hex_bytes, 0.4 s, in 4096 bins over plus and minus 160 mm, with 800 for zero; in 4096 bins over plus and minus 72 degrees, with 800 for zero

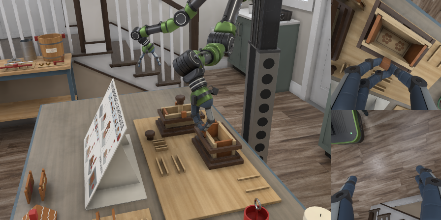R -143 714 2218, 0 100 0, -100 0 -2, 126, tips 0 -75 146, 12 74 147, -12 74 147. L 114 567 1011, 4 100 0, 61 -3 -79, 0, tips 0 12 144, 12 -16 146, -12 7 140. Base. Camera 699, -2 44 90, 100 4 0

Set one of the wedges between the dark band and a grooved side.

7FC8018028008008000008008008008008008008008008007DB84C81D8B984D80AFFF800800800800800800800800800800800800
